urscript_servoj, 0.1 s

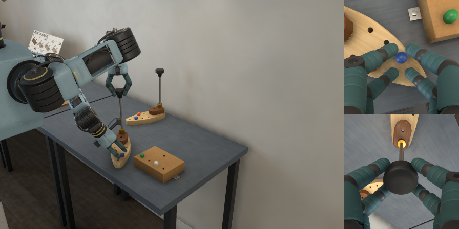R joints 106 4 -109 70 -69 80 98, 507 22 256, 0 0 -100, -80 60 -1, 25, tips 19 -22 131, 19 19 131, -19 19 130, -19 -19 130. L joints 72 1 -114 96 -148 72 12, 406 -90 53, 53 -13 -84, -23 -97 1, 8, tips 19 12 131, 19 -12 131, -19 -12 131, -19 12 131. Torso joints 767. Base. Camera -271 -1000 764, 66 61 -44, 68 -73 1
servoj([1.8506, 0.0704, -1.9027, 1.2221, -1.2026, 1.3881, 1.7147]) # right
rq_move(198) # right
set_thumb([0.019, -0.022, 0.131]) # right
set_index([0.019, 0.019, 0.131]) # right
set_middle([-0.019, 0.019, 0.130]) # right
set_ring([-0.019, -0.019, 0.130]) # right
servoj([1.2506, 0.0244, -1.9967, 1.6812, -2.5746, 1.2538, 0.2133]) # left
rq_move(237) # left
set_thumb([0.019, 0.012, 0.131]) # left
set_index([0.019, -0.012, 0.131]) # left
set_middle([-0.019, -0.012, 0.131]) # left
set_ring([-0.019, 0.012, 0.131]) # left
set_torso([0.767])
set_base([0.000, 0.000, 0.0000])

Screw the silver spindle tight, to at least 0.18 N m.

servoj([1.8772, 0.0563, -1.9453, 1.2181, -1.1555, 1.3654, 2.2616]) # right
rq_move(232) # right
set_thumb([0.018, -0.015, 0.129]) # right
set_index([0.019, 0.013, 0.129]) # right
set_middle([-0.019, 0.015, 0.130]) # right
set_ring([-0.019, -0.013, 0.129]) # right
servoj([1.2411, 0.0146, -2.0080, 1.6587, -2.5824, 1.2510, 0.2141]) # left
rq_move(236) # left
set_ring([-0.019, 0.023, 0.135]) # left
set_torso([0.766])
set_base([0.000, 0.000, -0.0004])
